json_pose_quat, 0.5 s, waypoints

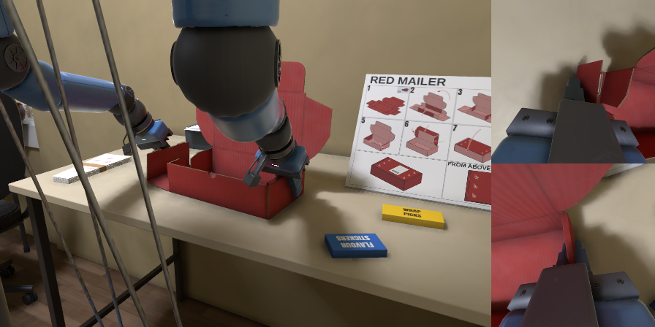R 491 -139 32, 55 -6 -83, -11 -99 0, 12. L 533 224 35, 53 -26 -81, -10 -96 25, 0. Base. Camera -215 -384 325, 85 44 -30, 46 -89 0
{"right": {"position": [0.491, -0.139, 0.032], "rotation": [0.018, 0.955, -0.053, 0.290], "gripper": 0.012}, "left": {"position": [0.533, 0.224, 0.035], "rotation": [0.135, 0.950, -0.013, 0.280], "gripper": 0.000}, "base": [0.000, 0.000, 0.000]}

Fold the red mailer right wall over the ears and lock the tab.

{"right": {"position": [0.492, -0.139, 0.029], "rotation": [0.016, 0.954, -0.053, 0.293], "gripper": 0.000}, "left": {"position": [0.529, 0.192, 0.078], "rotation": [0.137, 0.950, -0.016, 0.281]}}
